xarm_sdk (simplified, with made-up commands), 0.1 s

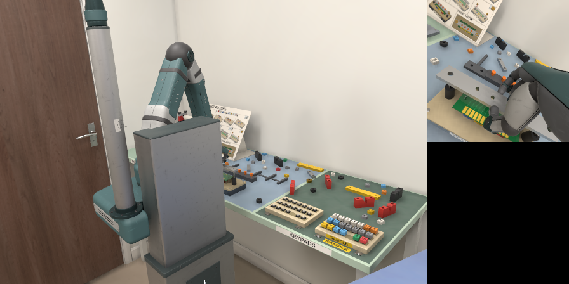R 258 -433 957, 28 2 -96, 1 -100 -1, 15, tips 16 26 107, 17 66 108, 6 45 62. Base. Camera -835 486 1518, 74 -61 -30, -65 -76 -6
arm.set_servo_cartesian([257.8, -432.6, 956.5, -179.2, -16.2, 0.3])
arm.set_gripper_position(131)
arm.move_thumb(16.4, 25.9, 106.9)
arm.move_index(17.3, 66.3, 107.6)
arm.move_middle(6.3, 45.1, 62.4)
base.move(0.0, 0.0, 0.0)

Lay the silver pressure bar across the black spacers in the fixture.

arm.set_servo_cartesian([257.6, -432.7, 948.8, -179.3, -16.0, 0.1])
arm.set_gripper_position(1)
arm.move_thumb(16.4, 37.7, 101.0)
arm.move_index(19.6, 52.3, 100.6)
arm.move_middle(6.3, 44.8, 63.0)
base.move(-0.1, 0.0, 0.0)
